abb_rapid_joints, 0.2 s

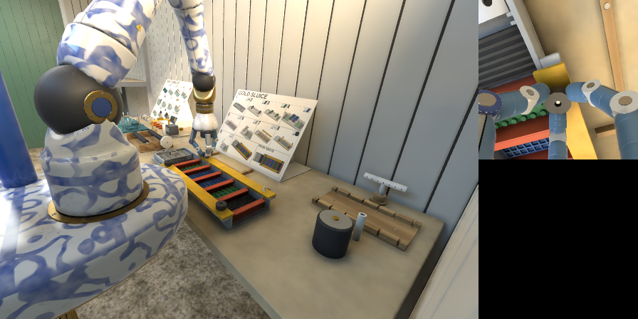R joints -21 31 14 115 -13 35 93, 415 223 62, 1 0 -100, 65 -76 1, 19, tips 0 -18 145, 15 8 145, -15 8 145. Torso joints 579. Base. Camera 28 -426 348, 60 71 -38, 77 -63 4
MoveAbsJ [-20.9,31.5,13.8,114.8,-13.1,34.8,92.6], vmax, fine, tool0;
g_MoveTo 19.2;
Set_thumb [0.0,-17.8,144.7];
Set_index [15.4,8.0,145.0];
Set_middle [-15.5,8.5,145.5];
Set_torso [579.1];
Set_base [0.0,0.0,0.0];

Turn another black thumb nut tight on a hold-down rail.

MoveAbsJ [-22.6,31.1,11.8,114.7,-11.2,34.9,98.6], vmax, fine, tool0;
g_MoveTo 4.2;
Set_thumb [0.0,-8.8,140.8];
Set_index [1.4,3.0,138.0];
Set_middle [-2.5,-0.5,138.5];
Set_base [0.0,-0.1,0.0];
